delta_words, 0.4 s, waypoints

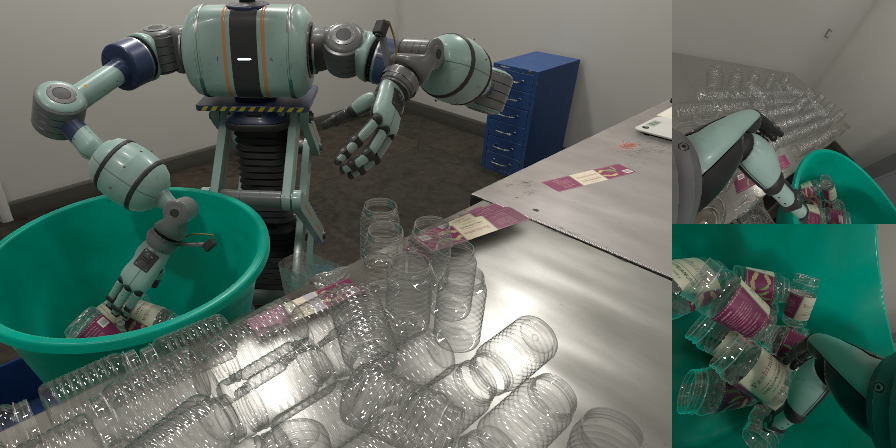R -425 698 911, -39 86 32, -43 14 -89, 81, tips 15 -2 124, 21 95 125, 4 94 125, -13 94 121. L -7 325 830, -84 54 -9, -22 -18 96, 96, tips 15 12 123, 21 -104 125, 4 -106 126, -13 -107 121. Camera 1353, -1 50 87, 100 2 0

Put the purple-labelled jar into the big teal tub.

R up 94 away 8 tipnear 7 tipright 6 close 1t500501500i500500500m500500500r500500500 L right 0t501500501i500499500m500500500r500500500
